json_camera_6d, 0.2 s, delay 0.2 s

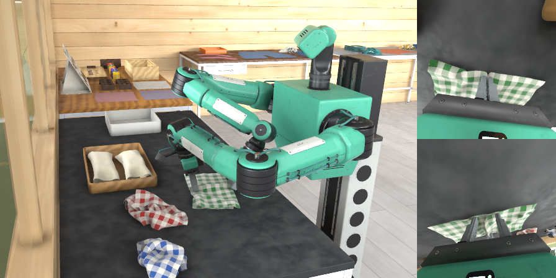R 84 153 1459, -50 86 11, 22 25 -94, 41. L -46 163 1441, 19 91 37, -18 -34 92, 3. Base. Camera 649, 2 -94 -33
{"right": {"position": [0.084, 0.153, 1.459], "rotation": [0.836, 0.453, 0.309, 0.217, 0.246, -0.945], "gripper": 0.041}, "left": {"position": [-0.046, 0.163, 1.441], "rotation": [-0.964, 0.247, -0.102, -0.184, -0.335, 0.924], "gripper": 0.003}, "base": [0.000, 0.000, 0.000]}

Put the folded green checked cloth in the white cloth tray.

{"right": {"position": [0.078, 0.141, 1.454], "rotation": [0.849, 0.427, 0.310, 0.214, 0.258, -0.942], "gripper": 0.047}, "left": {"position": [-0.056, 0.161, 1.438], "rotation": [-0.963, 0.248, -0.103, -0.185, -0.333, 0.925], "gripper": 0.001}, "base": [0.000, 0.000, 0.000]}
